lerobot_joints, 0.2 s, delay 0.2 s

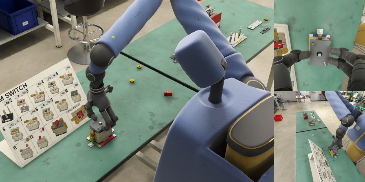R joints 122 11 -108 122 -63 22 17, 535 98 85, -2 0 -100, -100 -7 2, 47, tips 0 -35 160, 15 34 161, -15 34 161. Torso joints 558. Base. Camera -477 835 1236, 57 -54 -62, -69 -73 0
{"j1.pos": 122.3, "j2.pos": 10.7, "j3.pos": -107.8, "j4.pos": 122.2, "j5.pos": -63.2, "j6.pos": 22.2, "j7.pos": 17.2, "grip.pos": 31, "thumb_x.pos": 0.0, "thumb_y.pos": -35.2, "thumb_z.pos": 159.5, "index_x.pos": 15.2, "index_y.pos": 33.8, "index_z.pos": 161.1, "middle_x.pos": -15.2, "middle_y.pos": 33.8, "middle_z.pos": 161.2, "t1.pos": 558.4, "forward.pos": 0.0, "left.pos": 0.0, "turn_left.pos": 0.0}

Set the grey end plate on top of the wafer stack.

{"j1.pos": 122.0, "j2.pos": 10.6, "j3.pos": -107.9, "j4.pos": 122.2, "j5.pos": -63.2, "j6.pos": 21.8, "j7.pos": 17.3, "grip.pos": 21, "thumb_x.pos": 0.0, "thumb_y.pos": -29.0, "thumb_z.pos": 157.2, "index_x.pos": 15.2, "index_y.pos": 28.8, "index_z.pos": 159.3, "middle_x.pos": -15.2, "middle_y.pos": 29.3, "middle_z.pos": 159.6, "t1.pos": 558.5, "forward.pos": 0.0, "left.pos": 0.1, "turn_left.pos": 0.0}
